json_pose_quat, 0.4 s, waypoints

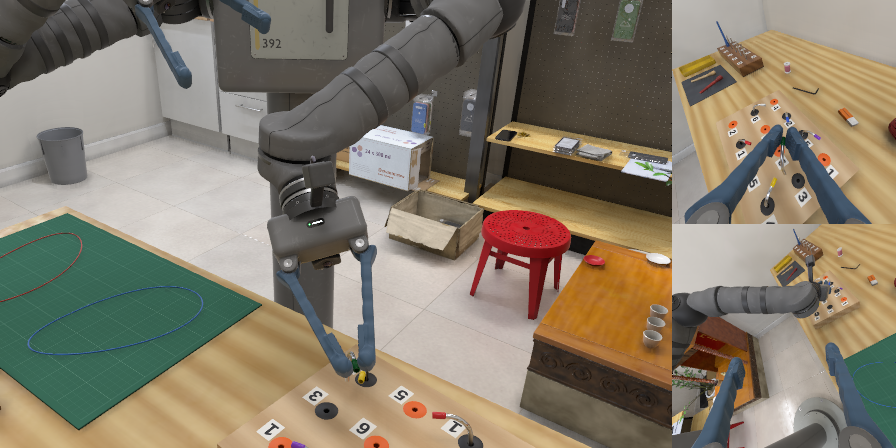R 417 -85 372, 39 70 -59, 60 -68 -41, 124. L 775 82 148, 77 26 -58, 14 -96 -24, 5. Camera 1211 54 516, -89 2 -45, 1 100 2
{"right": {"position": [0.417, -0.085, 0.372], "rotation": [0.322, -0.862, -0.232, -0.315], "gripper": 0.124}, "left": {"position": [0.775, 0.082, 0.148], "rotation": [0.142, -0.889, -0.009, -0.436], "gripper": 0.005}}

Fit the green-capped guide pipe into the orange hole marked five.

{"right": {"position": [0.417, -0.084, 0.372], "rotation": [0.321, -0.862, -0.232, -0.315]}, "left": {"position": [0.773, 0.093, 0.156], "rotation": [0.071, -0.879, 0.126, -0.455], "gripper": 0.000}}
